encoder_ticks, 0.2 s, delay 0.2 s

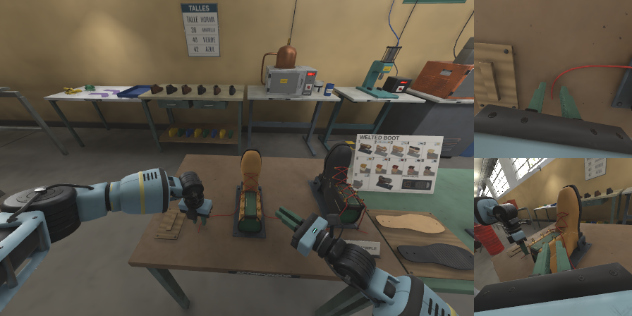R joints 24 44 -36 120 -141 11 1, 465 -114 165, 70 71 -8, 72 -70 -1, 13. L joints 89 34 -96 88 -105 74 -131, 498 184 26, 0 0 -100, -14 -99 0, 28. Torso joints 478. Base. Camera 149 7 614, 80 6 -60, 7 -100 0
2320,2546,1641,3417,439,2168,2062,13,3057,2435,958,3049,854,2888,556,28,478,0,0,2048

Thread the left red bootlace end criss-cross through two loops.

2320,2546,1641,3417,439,2168,2062,13,3046,2434,954,3044,847,2879,561,24,478,0,0,2048
